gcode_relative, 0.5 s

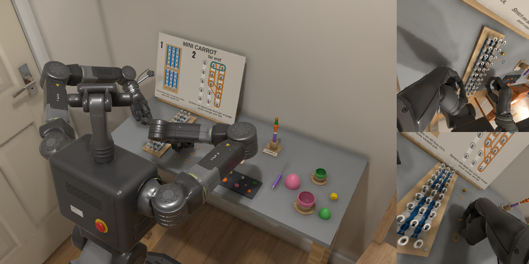R 435 13 13, 3 -1 -100, 98 -18 3, 0, tips 17 42 107, 19 53 108, 7 43 70, -10 41 62, -22 40 56. L 464 185 73, -55 -84 -5, -14 3 99, 0, tips 18 -40 105, 20 -52 107, 6 -44 68, -10 -42 60, -22 -40 55. Base. Camera -419 -680 1132, 59 42 -69, 54 -84 -5

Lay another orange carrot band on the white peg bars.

T1 G91 G1 X-0.1 Y-0.3 Z-8.5 A0.0 B0.0 C0.0 S0.4
T1 M100 (thumb) 0.7 -3.2 0.1
T1 M100 (index) -0.7 2.0 0.0
T1 M100 (middle) 0.0 -0.1 1.6
T1 M100 (ring) 0.1 -1.2 1.6
